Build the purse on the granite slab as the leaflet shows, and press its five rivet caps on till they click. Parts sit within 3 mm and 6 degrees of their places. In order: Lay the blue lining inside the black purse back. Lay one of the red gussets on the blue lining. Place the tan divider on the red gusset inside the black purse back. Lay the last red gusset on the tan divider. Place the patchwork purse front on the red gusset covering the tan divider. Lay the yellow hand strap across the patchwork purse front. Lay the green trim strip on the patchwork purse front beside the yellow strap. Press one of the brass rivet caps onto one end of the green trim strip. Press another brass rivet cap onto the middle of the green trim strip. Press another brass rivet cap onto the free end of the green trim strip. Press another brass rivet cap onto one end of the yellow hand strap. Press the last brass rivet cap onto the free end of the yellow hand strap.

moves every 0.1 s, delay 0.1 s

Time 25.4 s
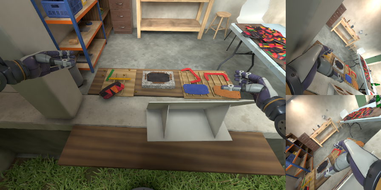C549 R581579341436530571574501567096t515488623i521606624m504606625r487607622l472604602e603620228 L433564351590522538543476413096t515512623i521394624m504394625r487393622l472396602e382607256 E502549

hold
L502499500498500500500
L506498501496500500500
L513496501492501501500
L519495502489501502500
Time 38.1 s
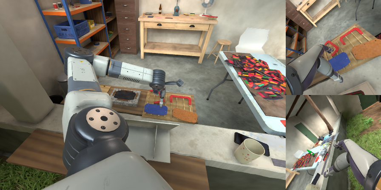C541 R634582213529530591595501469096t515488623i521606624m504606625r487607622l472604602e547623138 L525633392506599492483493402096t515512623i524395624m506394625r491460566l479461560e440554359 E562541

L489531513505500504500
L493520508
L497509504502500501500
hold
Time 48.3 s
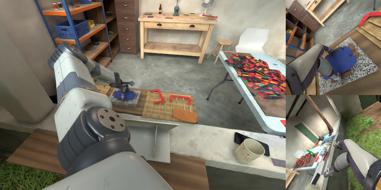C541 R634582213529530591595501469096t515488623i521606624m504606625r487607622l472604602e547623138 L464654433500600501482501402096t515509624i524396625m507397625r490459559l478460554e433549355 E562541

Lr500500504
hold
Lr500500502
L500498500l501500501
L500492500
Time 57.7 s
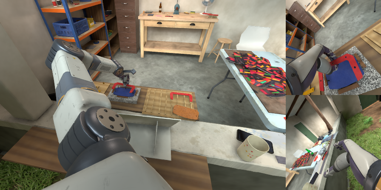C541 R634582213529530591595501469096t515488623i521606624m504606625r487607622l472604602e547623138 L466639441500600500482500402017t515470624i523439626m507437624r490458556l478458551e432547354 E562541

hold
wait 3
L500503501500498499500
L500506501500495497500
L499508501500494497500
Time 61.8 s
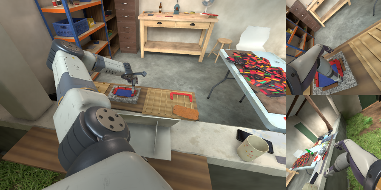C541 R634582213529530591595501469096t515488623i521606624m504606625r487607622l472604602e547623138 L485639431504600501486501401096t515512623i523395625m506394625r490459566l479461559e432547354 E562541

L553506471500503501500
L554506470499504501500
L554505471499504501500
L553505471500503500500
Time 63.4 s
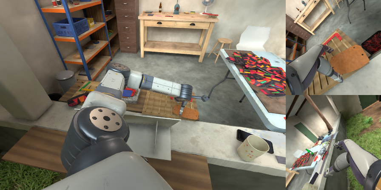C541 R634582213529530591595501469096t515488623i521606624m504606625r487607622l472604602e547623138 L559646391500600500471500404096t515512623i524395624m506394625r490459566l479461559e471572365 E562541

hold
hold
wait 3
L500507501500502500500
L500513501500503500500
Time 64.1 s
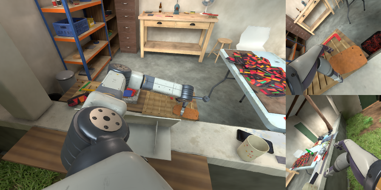C541 R634582213529530591595501469096t515488623i521606624m504606625r487607622l472604602e547623138 L560646391501600500471500404096t515512623i524395624m506394625r490459566l479461559e472573365 E562541

L500517500500504500500
L500516500
L500514500
L499511500
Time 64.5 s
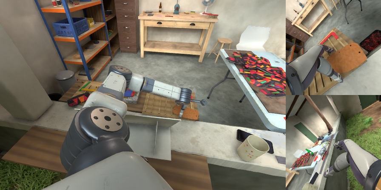C541 R634582213529530591595501469096t515488623i521606624m504606625r487607622l472604602e547623138 L560652391500600500467500405096t515512623i524395624m506394625r490459566l479461559e472575364 E562541

L500506500
hold
L500501500
Lt500493501i500507501m500506500
Li500509501m500511500
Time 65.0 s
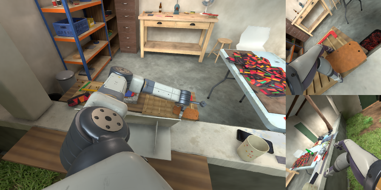C541 R634582213529530591595501469096t515488623i521606624m504606625r487607622l472604602e547623138 L560654391501600500467500405096t515512623i524395624m506394625r490459566l479461559e473576364 E562541

Lt500493501i500508501
Lt500495501i500504500m500506500
Lt500500501m500500501
Lt500495503i500504501m500502501r500500499l500499499
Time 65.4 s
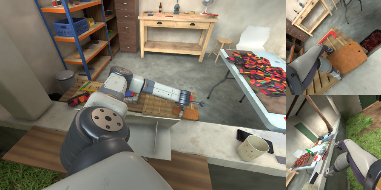C541 R634582213529530591595501469096t515488623i521606624m504606625r487607622l472604602e547623138 L560654391501600500467500405090t515507624i524403625m506401625r490459566l479461559e473576364 E562541

Lt500492502i500505501m500504500r500500497l501500497
Lm500504500
Li500506501m500505500r500500497l501499497
Li500507501r500500497l501500497
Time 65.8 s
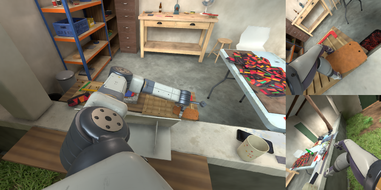C541 R634582213529530591595501469096t515488623i521606624m504606625r487607622l472604602e547623138 L560654391501600500467500405088t515505625i524403625m506402625r490459563l479461557e473576364 E562541

Lt500493502
Lr500500497l500500498
L500496500
L499489500t501492501r500499497l500499498
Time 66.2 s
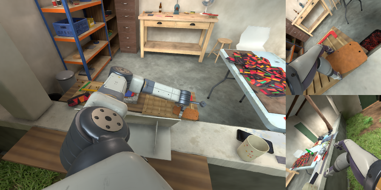C541 R634582213529530591595501469096t515488623i521606624m504606625r487607622l472604602e547623138 L560654391501600500467500405088t515506625i524404625m506402625r490460560l479461554e473576364 E562541

L491482505
L478480510500499500500
L464483516500498500500r499499498l500499499
L453488520500497500500
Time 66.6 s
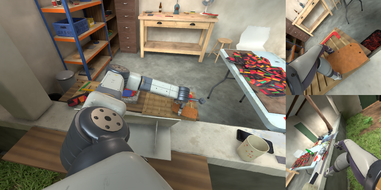C541 R634582213529530591595501469096t515488623i521606624m504606625r487607622l472604602e547623138 L556649393500600500468500405087t515506625i524405625m506403625r491459558l479460552e468573364 E562541

L448492522500497500500
L446494523500497500500
L446494523500497500500i499505500r500499499l500499499
L445494523500496500500
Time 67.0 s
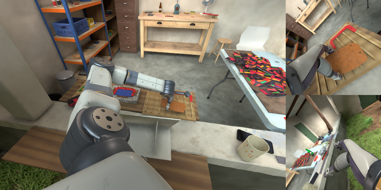C541 R634582213529530591595501469096t515488623i521606624m504606625r487607622l472604602e547623138 L537645401501600500471500404087t515506625i524405626m506403625r490458556l479459551e453565363 E562541

L446493523500497500500
L445494523500497500500
L446493523500497500500t501491501i499507501m500504500
L446494523500497500500
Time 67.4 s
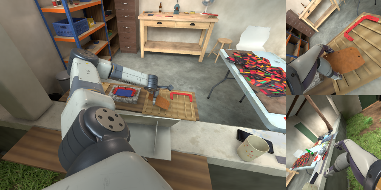C541 R634582213529530591595501469096t515488623i521606624m504606625r487607622l472604602e547623138 L515643410501600500476501403085t515505625i524404625m506406625r490457556l478458550e440555359 E562541

L447493523500497500500
L445494523500496500500i500509501e479484487
L446494523e483485488
L446495523501497499500t500494501i500508501r500500501l500500501e485487489
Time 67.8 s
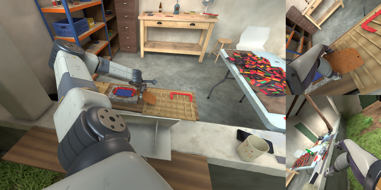C541 R634582213529530591595501469096t515488623i521606624m504606625r487607622l472604602e547623138 L494640418500600500480500402084t515504624i523404625m506408625r490457556l478458550e432547354 E562541

L445496523501497500500
L446496523500496500500t500495501i499507501m500499500r500500502l501501502
L449497522500497500500t500495501
L453498520500497500500i499506501
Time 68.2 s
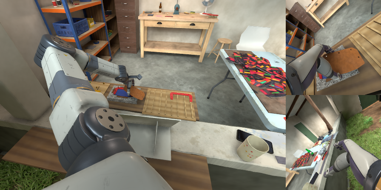C541 R634582213529530591595501469096t515488623i521606624m504606625r487607622l472604602e547623138 L473639427501600501484501401084t515505624i524404625m506408625r490457557l478458552e427542350 E562541

L462499516t501493501i500507501
L474500511501498500500t501491502m500501500
L486500507m500502500r500500499l500500499
L494500503i499507501
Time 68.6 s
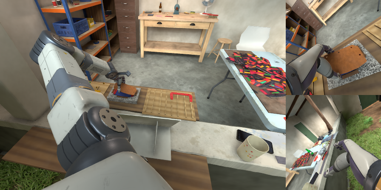C541 R634582213529530591595501469096t515488623i521606624m504606625r487607622l472604602e547623138 L458638434501600501487501401085t515505624i524405625m506407625r490457558l479459552e427540350 E562541

Ll500499499
L499500500t500491501r500499499
hold
hold
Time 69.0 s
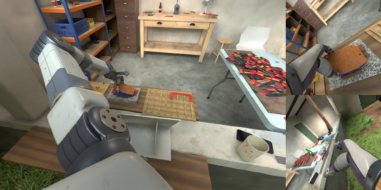C541 R634582213529530591595501469096t515488623i521606624m504606625r487607622l472604602e547623138 L456638434502600502488502401084t516505625i524405625m506407625r490457557l478458551e427540350 E562541

hold
hold
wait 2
L499502500498500497500
L498503501498500494500
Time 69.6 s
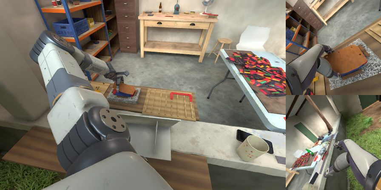C541 R634582213529530591595501469096t515488623i521606624m504606625r487607622l472604602e547623138 L456639434501600502488502401084t516505624i524405625m506407625r490457556l478458551e427540350 E562541

L496506501497499491500
L496506502497499489500
L496508501496499488500
L496508501496500487500
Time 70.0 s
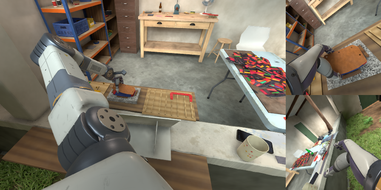C541 R634582213529530591595501469096t515488623i521606624m504606625r487607622l472604602e547623138 L455640434512599498489499401084t516505624i524405625m506407625r490457556l478458551e426542350 E562541

L497509500496500487500
L498508501498500490500
L499508500499500495500
L500507500
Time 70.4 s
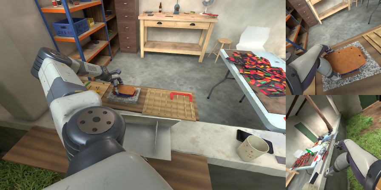C541 R634582213529530591595501469096t515488623i521606624m504606625r487607622l472604602e547623138 L455644434528596493488497401084t516505624i524404625m506408625r490457556l478458551e422552347 E562541

L500505500
L500503500
L500502500
hold
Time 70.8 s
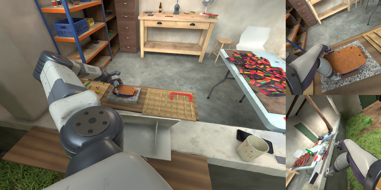C541 R634582213529530591595501469096t515488623i521606624m504606625r487607622l472604602e547623138 L455645435529595493488497401084t515505624i524404625m506408625r490457556l478458551e422554348 E562541

L500502500
hold
Lt499492501
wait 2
L500497500t500493502m500500501
L500491500r500501500
L500486500t500494501r500501501l500501501
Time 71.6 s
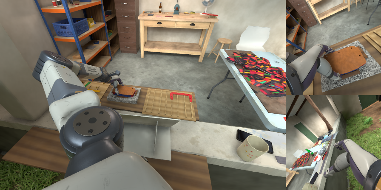C541 R634582213529530591595501469096t515488623i521606624m504606625r487607622l472604602e547623138 L455645435529595494488497401085t515506624i524405625m506407626r490457556l478458551e422554347 E562541

L500484500t501491501m500501499
L499483500r499500500
L499483500l500500499
L500486500r500499499
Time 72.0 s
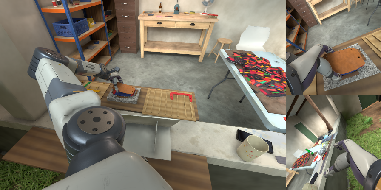C541 R634582213529530591595501469096t515488623i521606624m504606625r487607622l472604602e547623138 L455639435529595493488497401084t515505624i524405625m506408625r490458557l478459552e421550346 E562541

L500489500
L500493500
Lt500493501
Ll501500501
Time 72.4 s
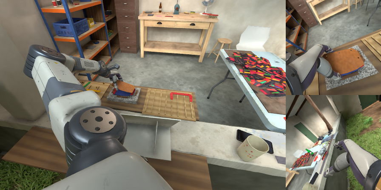C541 R634582213529530591595501469096t515488623i521606624m504606625r487607622l472604602e547623138 L455635434529595493488497401084t515505624i524405625m506408625r490457557l478459551e419548345 E562541

L500500500500500499500
Lt501494501m500499500r500501501
hold
Li499506500l500500501
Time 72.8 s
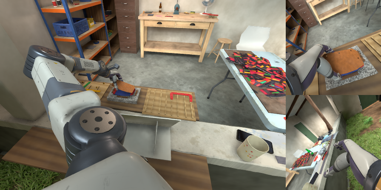C541 R634582213529530591595501469096t515488623i521606624m504606625r487607622l472604602e547623138 L455635434530595493488497401084t515505624i524405625m506408625r490457557l478459552e419548345 E562541

Lr500500501
hold
Lt500494501
Lt500495501i500505501m500499500l501500501
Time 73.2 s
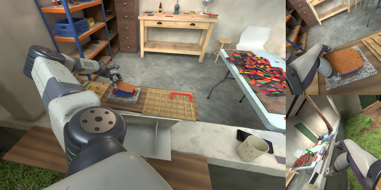C541 R634582213529530591595501469096t515488623i521606624m504606625r487607622l472604602e547623138 L455635434530595493488497401085t515506624i523405625m506408625r490458558l478459553e419548345 E562541

Lt500496501i500504501m500498500r500501502l501501502
L500501500499500499500t500497501i500503501
L499504500499500497500t500496501i500504501r500501503l500501502
L499508500498500493500t500491502i500506501m500502501r500500501
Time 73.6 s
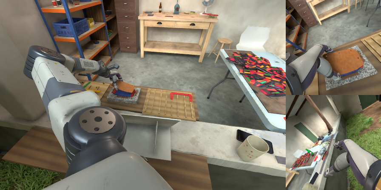C541 R634582213529530591595501469096t515488623i521606624m504606625r487607622l472604602e547623138 L455635435531595493488496401086t515506624i523404625m506406625r490459560l479460554e419548345 E562541

L498512500498499490500t500490502i500507501r499499498l500499499
Re501500500 L499515501497499487500m500503500l500499498e497532496
L499516500497499487500t501491501i499508501e497537494
L499515500498499488500r500499497l500499498
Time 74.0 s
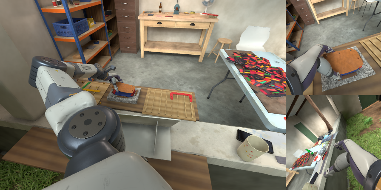C541 R634582213529530591595501469096t515488623i521606624m504606625r487607622l472604602e547623138 L455639435544589490489495401083t514505625i524404625m506408625r490458559l478459554e418556344 E562541

L499512500498499490500t502492501l500499498
L500509500499500493500
L501507500e502515498
L501505500500500499500e501511499
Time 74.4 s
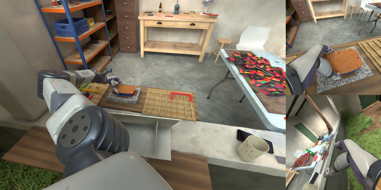C541 R634582213529530591595501469096t515488623i521606624m504606625r487607622l472604602e547623138 L455644434554583489488494401083t515505624i524404625m506409625r490457557l478458552e419567343 E562541

L500503500t501493501i499507501m500499500e500509498
L500502500
Lt501494501r500500501
Ll501501501
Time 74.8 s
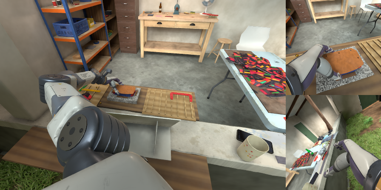C541 R634582213529530591595501469096t515488623i521606624m504606625r487607622l472604602e547623138 L455645435554583489488494401083t515505624i523404625m507409625r490457556l478458551e419571342 E562541

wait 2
L500496500i500507501m499499501r500501501
L500491500t501494501e496497497
L500486500m500499500e494497495
L500484500t500492502i500508501m500501500
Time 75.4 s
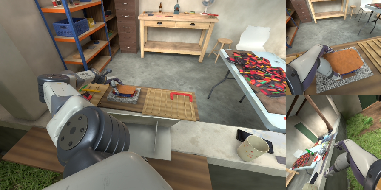C541 R634582213529530591595501469096t515488623i521606624m504606625r487607622l472604602e547623138 L455643434554583489488494401084t515505624i523404625m506408626r490458558l478459552e418570341 E562541

L500483500r500499499
L500483500t500491502r500499498l500499499
L500486500t501491501i499508501m500501500
L500489500
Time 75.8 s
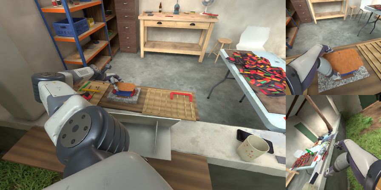C541 R634582213529530591595501469096t515488623i521606624m504606625r487607622l472604602e547623138 L455637434554583489488494401084t515505625i524404625m506409626r490457557l478459552e416567340 E562541

L501493500
hold
L500499500
hold
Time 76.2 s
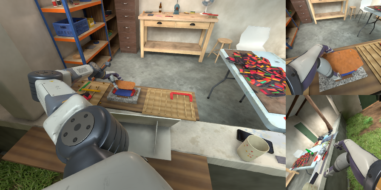C541 R634582213529530591595501469096t515488623i521606624m504606625r487607622l472604602e547623138 L455634434554583488488494401083t515505624i524404625m506409626r490457557l478458551e415566340 E562541

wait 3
L499506500500500499500t501493501m500499500
L499512500
L499517500500500499500
L500517501500500499500r500500501
